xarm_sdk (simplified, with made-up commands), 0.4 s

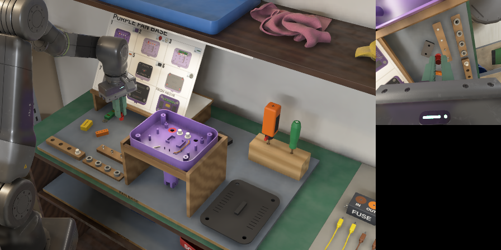R 502 -228 997, 0 0 -100, -65 76 0, 10. Camera -757 -458 1908, 79 1 -61, 1 -100 -1
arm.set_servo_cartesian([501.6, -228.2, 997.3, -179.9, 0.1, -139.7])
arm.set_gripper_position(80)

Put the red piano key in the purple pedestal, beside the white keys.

arm.set_servo_cartesian([482.0, -313.8, 1036.5, -179.8, -0.1, -139.7])
arm.set_gripper_position(3)
